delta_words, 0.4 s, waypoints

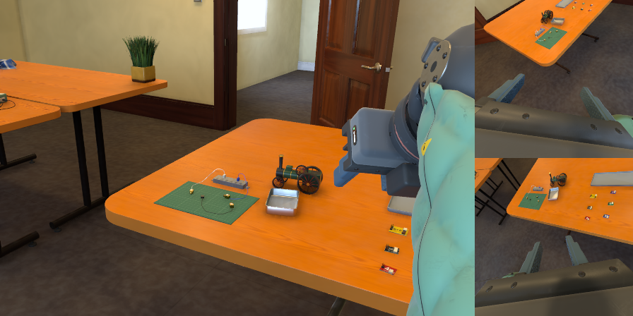R 150 193 449, -13 66 74, 99 12 7, 46. L -544 227 785, 76 61 23, 4 31 -95, 110. Camera 466, 1 35 93, 100 -1 0

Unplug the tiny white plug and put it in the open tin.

R left 56 down 20 away 138 tipnear 3 cw 8 tipright 1 close 28 L right 0 tipaway 0
